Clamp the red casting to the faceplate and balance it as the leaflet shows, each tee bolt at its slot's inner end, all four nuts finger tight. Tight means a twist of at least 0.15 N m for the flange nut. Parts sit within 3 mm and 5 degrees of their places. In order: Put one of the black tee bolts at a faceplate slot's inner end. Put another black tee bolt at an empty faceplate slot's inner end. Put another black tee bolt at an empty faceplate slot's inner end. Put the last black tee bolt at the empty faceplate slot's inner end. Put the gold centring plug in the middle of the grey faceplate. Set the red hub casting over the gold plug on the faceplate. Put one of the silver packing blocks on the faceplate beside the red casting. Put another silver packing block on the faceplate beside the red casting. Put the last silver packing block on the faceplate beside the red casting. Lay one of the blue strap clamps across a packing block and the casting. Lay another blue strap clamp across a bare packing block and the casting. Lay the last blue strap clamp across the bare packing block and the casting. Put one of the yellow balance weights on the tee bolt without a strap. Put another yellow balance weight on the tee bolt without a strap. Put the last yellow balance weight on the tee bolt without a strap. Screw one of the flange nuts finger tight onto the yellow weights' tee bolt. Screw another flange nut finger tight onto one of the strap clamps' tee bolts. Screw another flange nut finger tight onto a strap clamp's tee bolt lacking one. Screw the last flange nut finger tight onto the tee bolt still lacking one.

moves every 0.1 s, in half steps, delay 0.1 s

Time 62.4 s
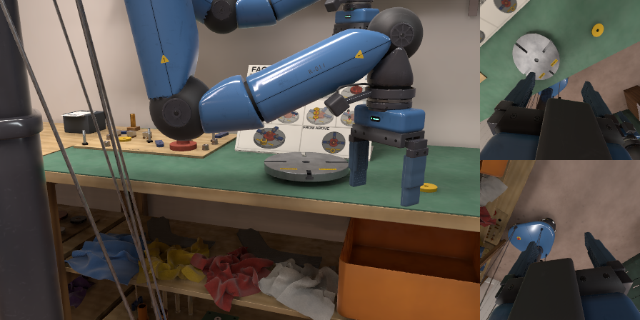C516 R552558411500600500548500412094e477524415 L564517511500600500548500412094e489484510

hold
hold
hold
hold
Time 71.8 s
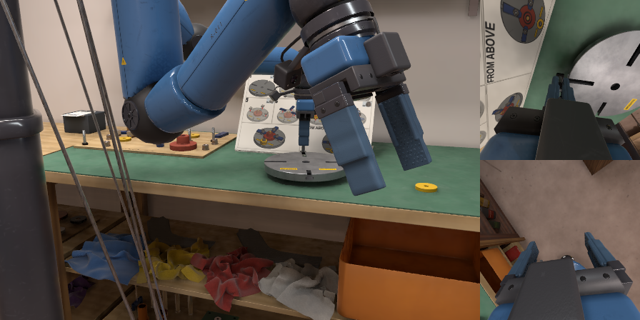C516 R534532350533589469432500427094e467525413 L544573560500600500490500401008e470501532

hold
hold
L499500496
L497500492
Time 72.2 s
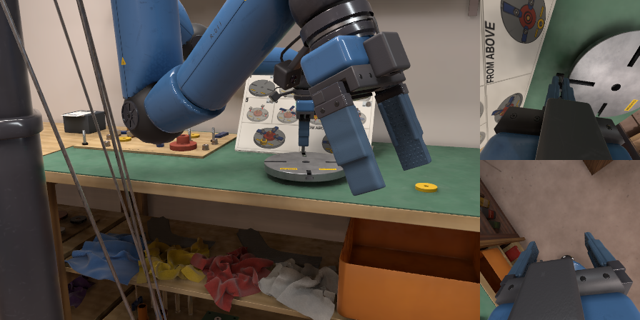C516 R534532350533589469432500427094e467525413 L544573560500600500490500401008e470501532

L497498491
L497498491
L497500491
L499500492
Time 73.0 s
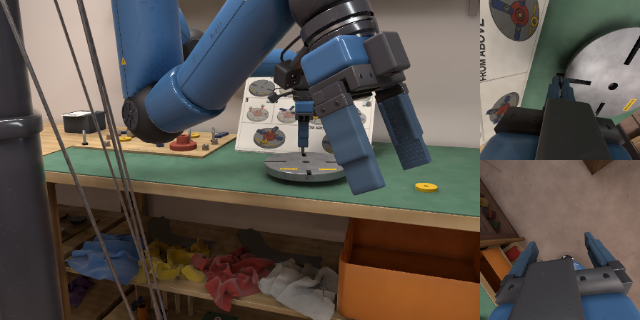C516 R534532350533589469432500427094e467525413 L543574557501600501489501401008e468503530

L498502494
L500500494
hold
hold
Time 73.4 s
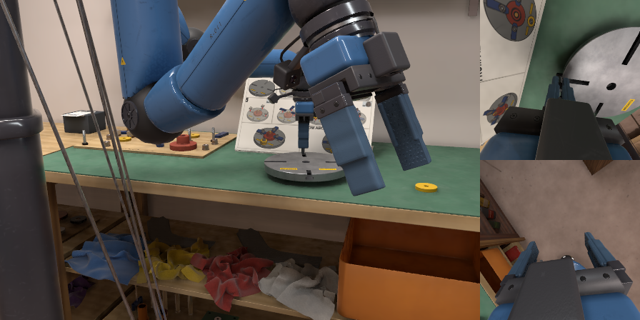C516 R534532349533589469432500427094e467525413 L543574556501600501489501401008e468503529

hold
L498500490
L497500480
L497500469
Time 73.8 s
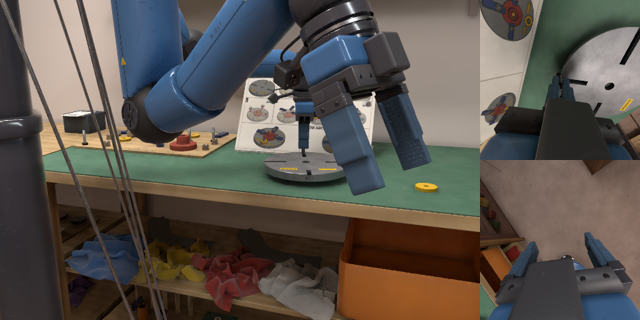C516 R534532350533589469432500427094e467525413 L543574554501600501489501401008e467504528

L497500458
L496500455
L495500457
L498500467
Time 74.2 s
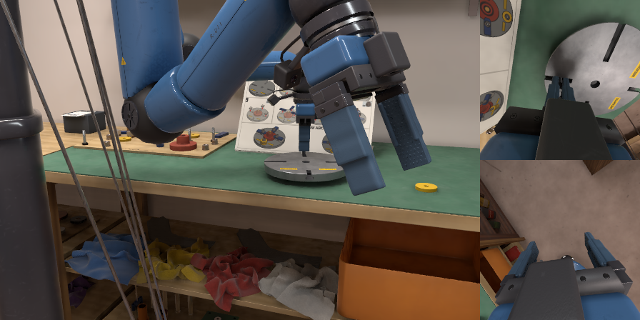C516 R534532350533589469432500427094e467525413 L542574545501600501489501401008e465507524

L498500477
L498500488
hold
hold
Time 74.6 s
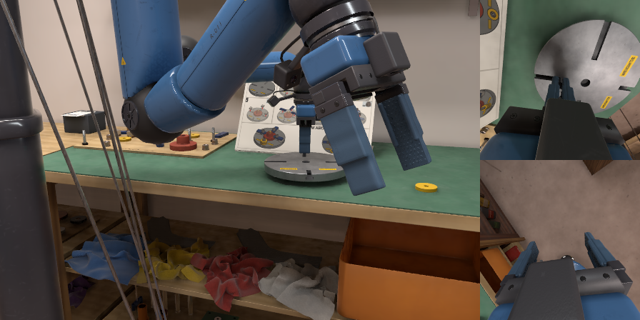C516 R534532350533589469432500427094e467525413 L542574542501600501489501401008e464508522

L500500500499500503514
hold
L499500498500500500500
hold
hold
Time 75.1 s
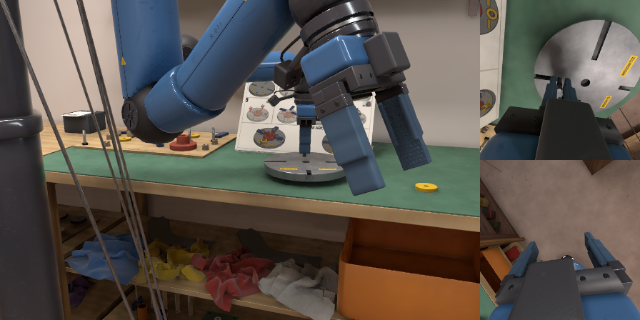C516 R534532350533589469432500427094e467525413 L542574541500600500489500401022e464508522

hold
hold
hold
L500482500
L498462501500498500504
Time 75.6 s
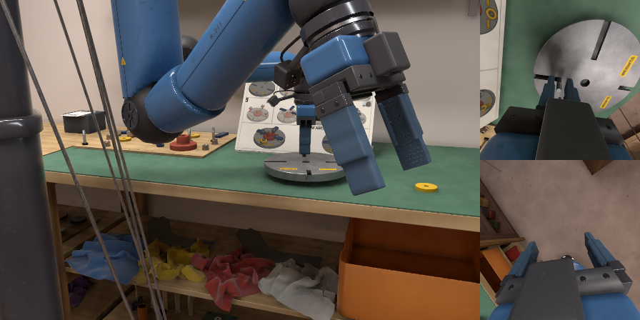C516 R534532350533589469432500427094e467525413 L542572542500600500489500401022e464508522

L486444507500496500500
L471440513500492500500
L448460521500484500500
L428484529500478500500
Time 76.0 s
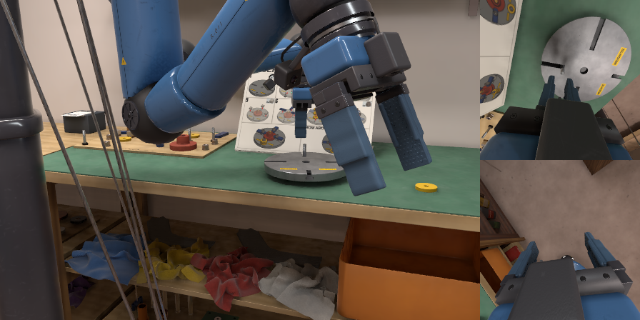C516 R534532349533589469432500427094e467525413 L536561544501600501496501400026e459512523

L411496535500474500500
L403498538498472501500
L390500543498468501500
L379502549501464502500
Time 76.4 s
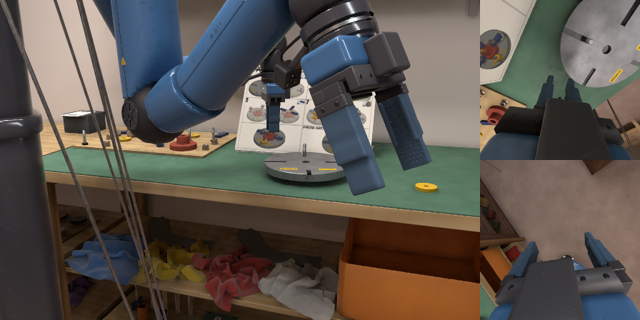C516 R534532350533589469432500427094e467525413 L514560553501600500518500402026e442519522

L376502550503462501500
L374500551502462499500
L372500551502462499500
L374502551502462499500
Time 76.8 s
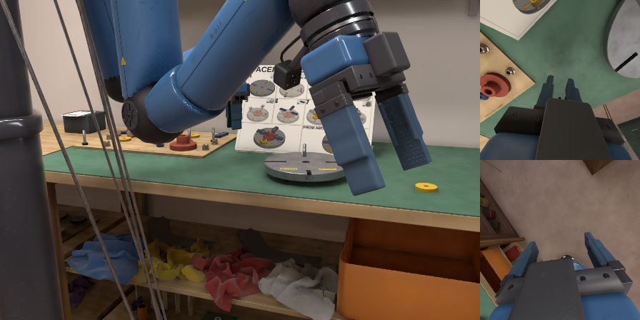C516 R534532350533589469432500427094e467525413 L487560564502600501545500411026e424524518

L376504550500462500500
L374504551501462502500
L374504551501462502500
L374506551501462502500
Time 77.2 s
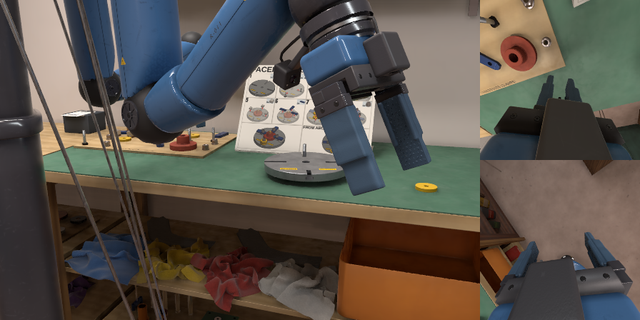C516 R534532350533589469432500427094e467525413 L459561575502600502569500428026e414525511

L374506551499462503500
L372506551500462504500
L373508553500464504500
L374510553499464503500
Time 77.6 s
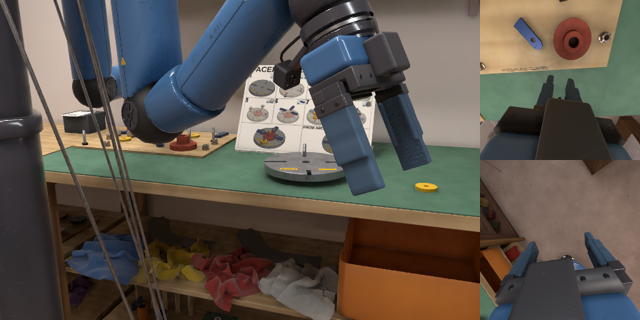C516 R534532349533589469432500427094e467525413 L431562586501600501587500450026e413525511

L374510553499462503500
L373508553499462503500
L372508551499462503500
L372510551501462502500
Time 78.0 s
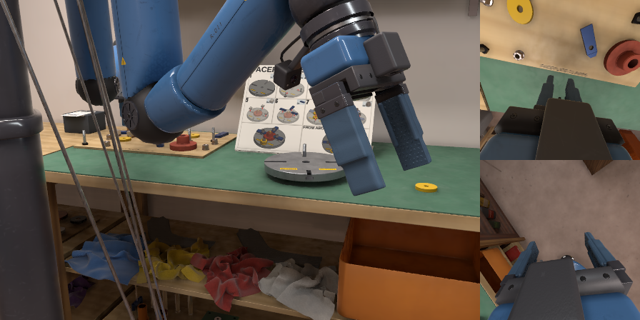C516 R534532350533589469432500427094e467525413 L404564598501600500597499477026e411524521

L374512553501462502500
L378510551501464502500
L391508545501468502500
L407508536501472502500
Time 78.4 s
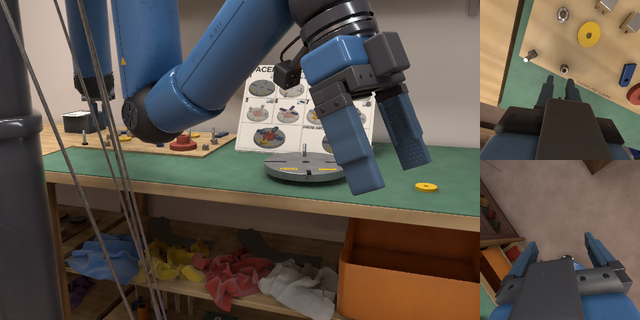C516 R534532350533589469432500427094e467525413 L378566608501600500600499504026e404521534

L426506530501478502500
L444504523501484502500
L471502513501492502500
hold
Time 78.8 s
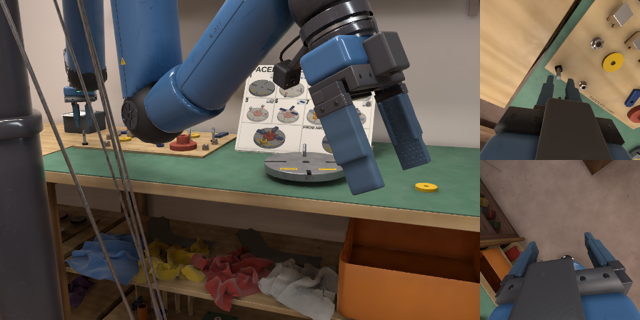C516 R534532350533589469432500427094e467525413 L366567613500600500599500516026e398519541

hold
L500498500
hold
hold
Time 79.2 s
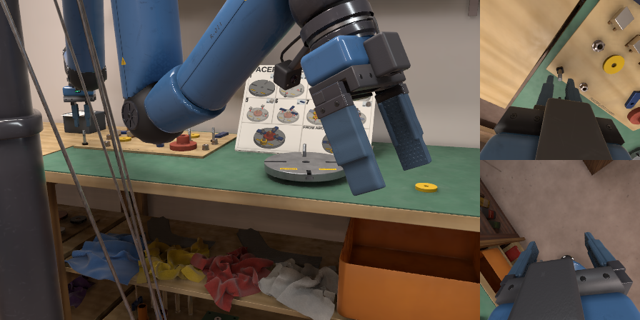C516 R534532350533589469432500427094e467525413 L365567613500600500599500516026e398518541

L500510500
L500520500
L500530500
L500538500
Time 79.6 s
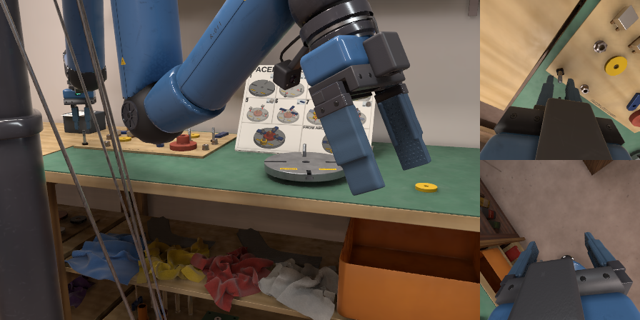C516 R534532350533589469432500427094e467525413 L365571613500600500599500516026e398519541

L500534500
L500522500
L500510500
hold
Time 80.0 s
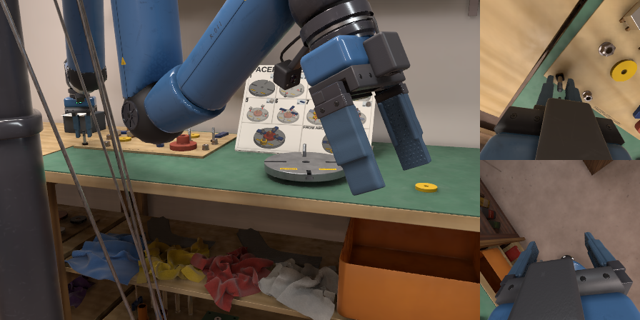C516 R534532350533589469432500427094e467525413 L365577613500600500599500516026e398519540

hold
L500498500500500500474
hold
L500500500
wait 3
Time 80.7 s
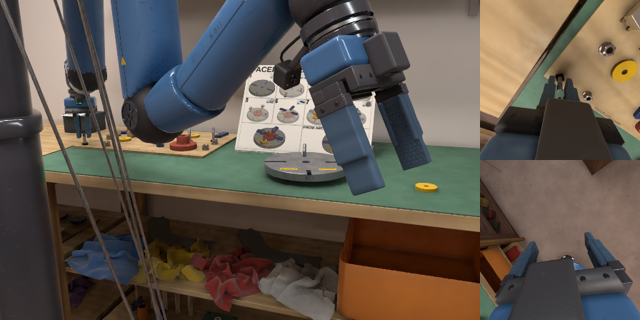C516 R534532350533589469432500427094e467525413 L366577613500600500599500516009e399519540

hold
hold
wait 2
L500482500
L504464499500502500500
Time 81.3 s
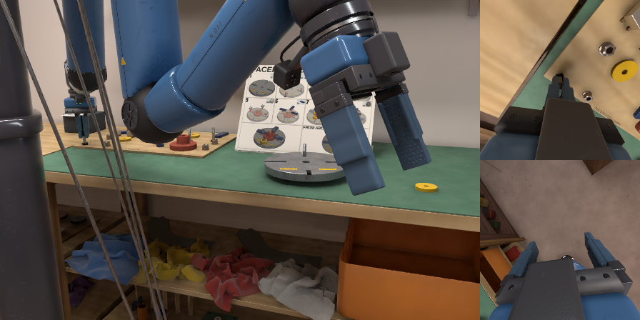C516 R534532350533589469432500427094e467525413 L366575613500600500599500516008e399519540

L520452486500508500500
L539450473500514500500
L556466462497520499500
L568484454497526499500
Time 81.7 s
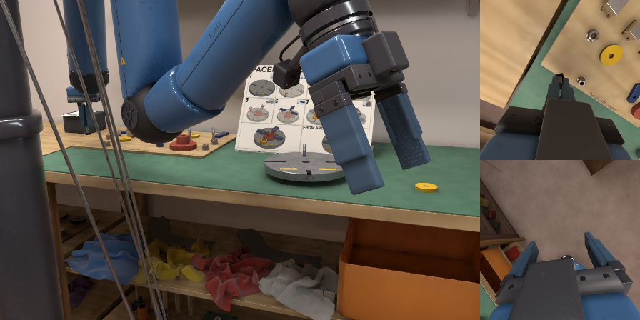C516 R534532350533589469432500427094e467525413 L373566608500600500600500506008e402521535

L581494447500530500500
L591496441500532500500
L602494437499538498500
L612494435499542498500
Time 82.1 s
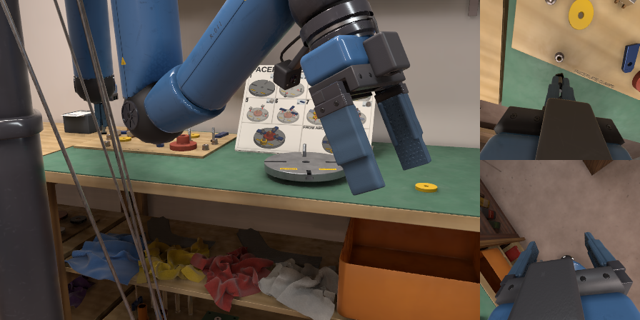C516 R534532350533589469432500427094e467525413 L393564595500600500598501480008e410525519

L618494437499542498500
L619494441499542498500
L622494442499542498500
L619496441499540498500
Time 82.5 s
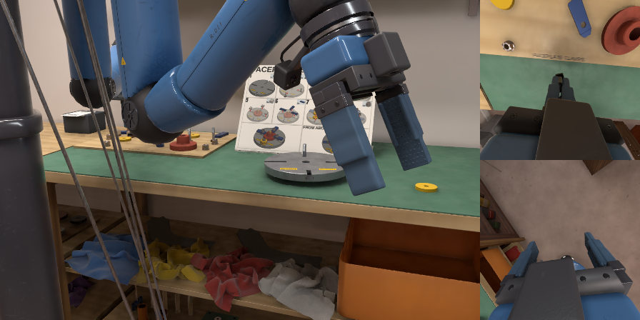C516 R534532350533589469432500427094e467525413 L419563582499600501587501450008e412525505

L617496436499538498500
L615498430499538498500
L608498422499538498500
L602498413499538498500
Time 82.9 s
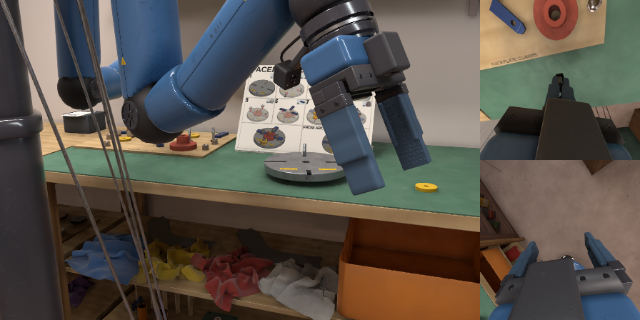C516 R534532350533589469432500427094e467525413 L444562566499600501569501427008e406524499

L599498410499538496500
L598498408497538497500
L602500411499540498500
L608500417499542498500
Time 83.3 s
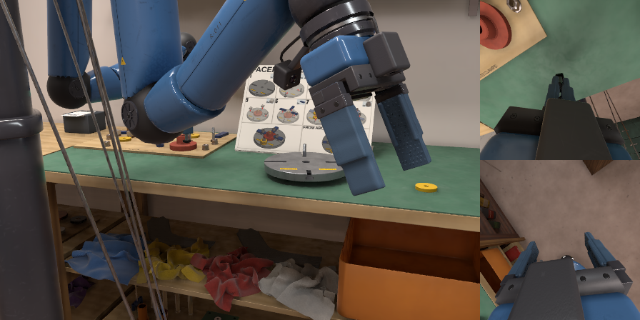C516 R534532350533589469432500427094e467525413 L466562547500600502544502410008e402524503

L611500421497542497500
L612502422497540497500
L612502422497540499500
L613502424498540501500
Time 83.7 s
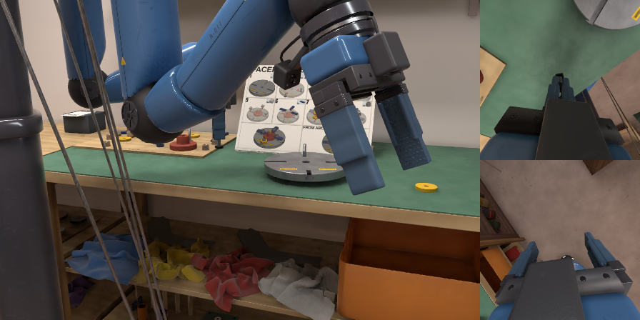C516 R534532350533589469432500427094e467525413 L490562529501600501514501401008e415525510

L613502424500540500500
L615502424499542498500
L615502425497542499500
L613502426498540501500
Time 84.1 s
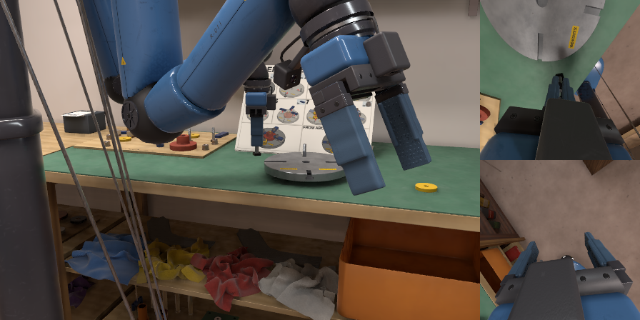C516 R534532350533589469432500427094e467525413 L514563513500600500483500401008e436522510

L608500428499538498500
L595504435499534498500
L575522449499526498500
L555538465499520498500
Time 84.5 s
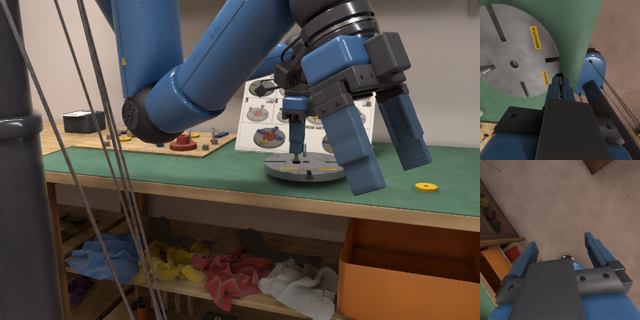C516 R535532349533589469432500427094e467525413 L535565499500600500459500409008e455514506

L530540483
L511534494
L502522499
L500510500
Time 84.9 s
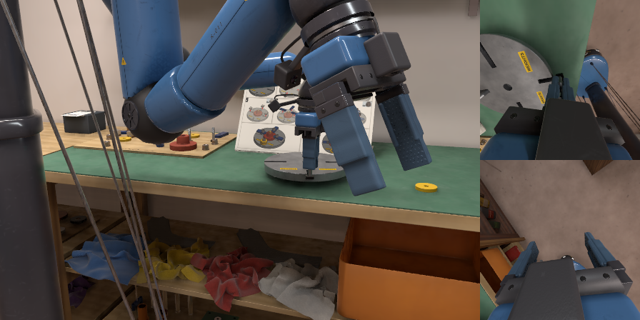C516 R534532350533589469432500427094e467525413 L539573496500600500455500411008e459512505

hold
hold
hold
L500498506500502500500
L500498513
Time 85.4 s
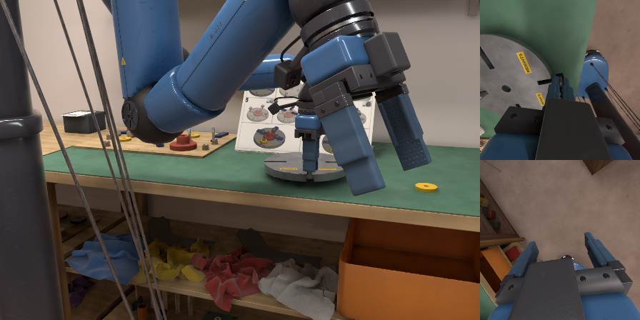C516 R534532349533589469432500427094e467525413 L539573497500600500455500411008e459512505

L500500513
L501500508
L501502504
L501504504
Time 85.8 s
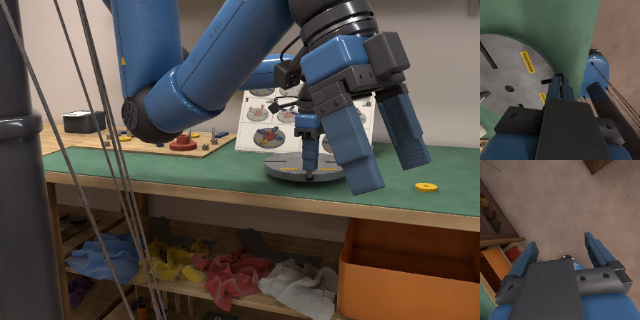C516 R534532349533589469432500427094e467525413 L539573498500600499454500411008e459512506

L500506504
hold
L500502506
L500500506
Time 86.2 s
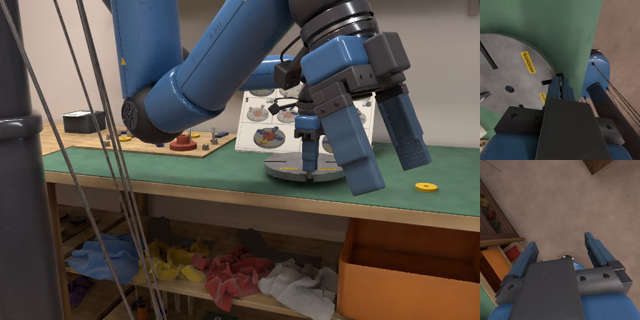C516 R534532350533589469432500427094e467525413 L539574499500600500454500411008e459512506

hold
hold
hold
L501500508
L502498516
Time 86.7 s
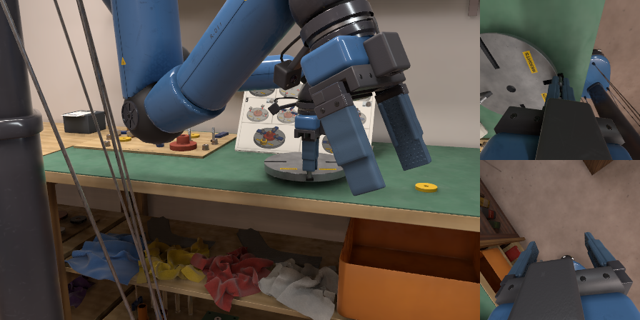C516 R534532349533589469432500427094e467525413 L539574500500600500454500411008e459512506

L501498527
L502498533
L500500530
L501500521
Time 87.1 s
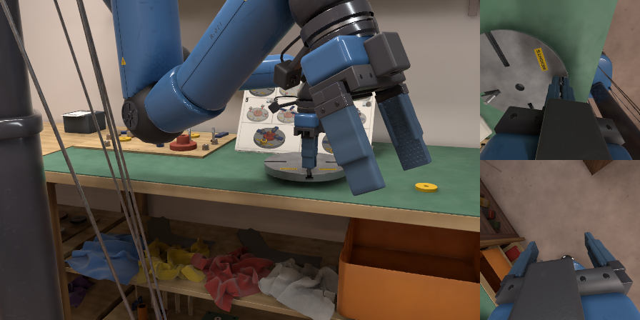C516 R534532350533589469432500427094e467525413 L539574507500600500454500411008e459512509

L502500510
hold
L501498502
hold
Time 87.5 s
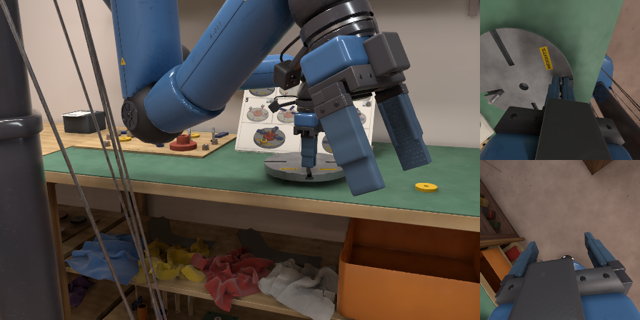C516 R534532349533589469432500427094e467525413 L539574508500600500454500411008e459512509

L501500502500500500514
hold
hold
hold
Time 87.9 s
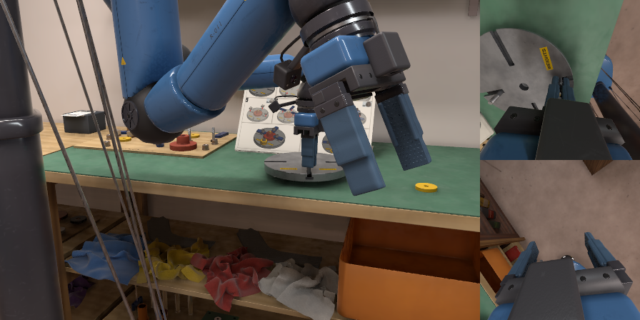C516 R534532350533589469432500427094e467525413 L540574508500600500454500411015e460512509

hold
hold
hold
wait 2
L498482501
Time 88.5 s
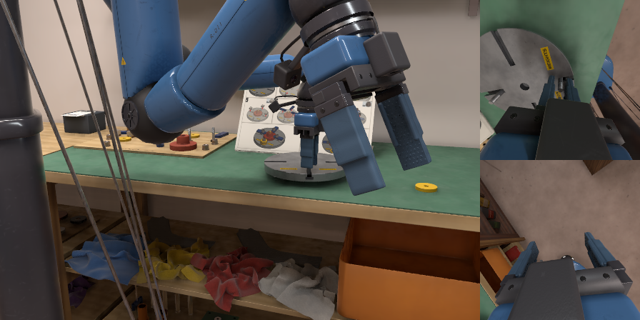C516 R534532350533589469432500427094e467525413 L540574508500600500454500411022e460512509

L498464501500500500504
L494446507500496500500
L485436518499492498500
L471452538499484496500
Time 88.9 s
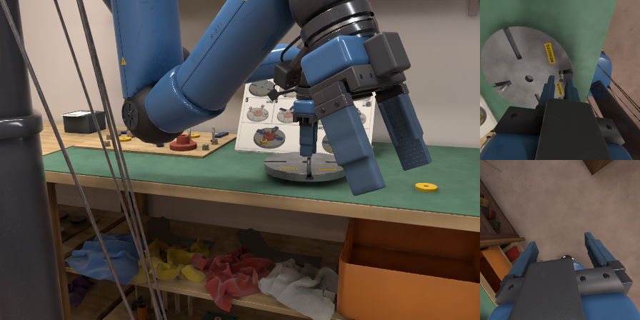C516 R534532350533589469432500427094e467525413 L538563510501600500457500410026e458513510

L457478556499476496500
L445494569498468494500
L438498580497464492500
L431498591497460492500
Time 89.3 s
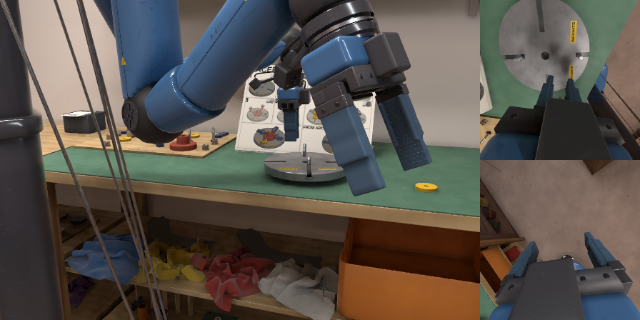C516 R534532350533589469432500427094e467525413 L527560524506600499478500402026e446519514

L425500598499456492500
L422500601501456491500
L422500601501456491500
L422502601503454490500
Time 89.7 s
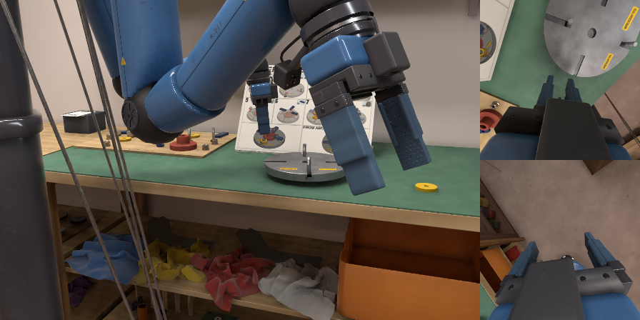C516 R534532350533589469432500427094e467525413 L510560547514599501512499401026e431523517

L423504603505454490500
L422506606505456492500
L422508606505456492500
L422508606505454492500
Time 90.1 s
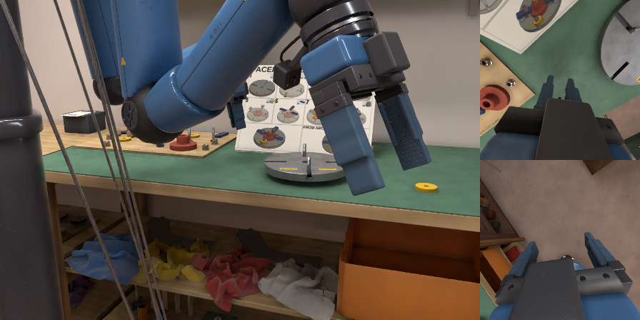C516 R534532350533589469432500427094e467525413 L493561570520598509545500411026e421525516

L420508606506454493500
L420510606508454493500
L420512606508454493500
L420514606509456495500
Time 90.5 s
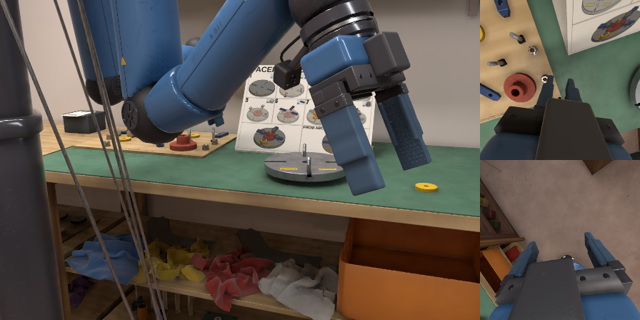C516 R534532350533589469432500427094e467525413 L475563593520596520573499432026e418525517

L422512606511456496500
L428512595509460497500
L440510580508468497500
L456506559506476498500
